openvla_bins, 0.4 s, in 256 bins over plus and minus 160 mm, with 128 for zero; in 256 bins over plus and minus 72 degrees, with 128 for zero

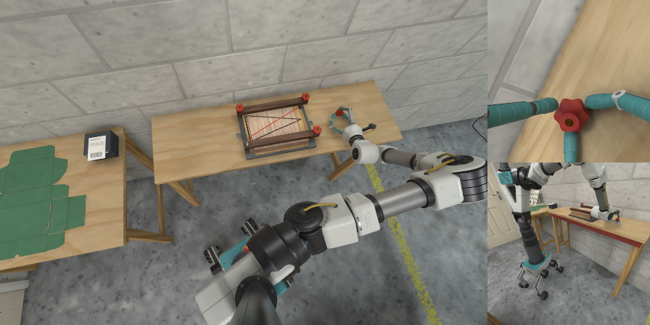R 465 -243 1102, -4 -72 69, 2 69 72, 36, tips 0 -20 199, 24 14 197, -21 14 199. Base. Head -34 69. Camera 1788, -1 -36 -93

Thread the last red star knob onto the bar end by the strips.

128 128 127 128 128 128 49 128 128 128 128 128 129 126 128 128 128 128 128 128 128
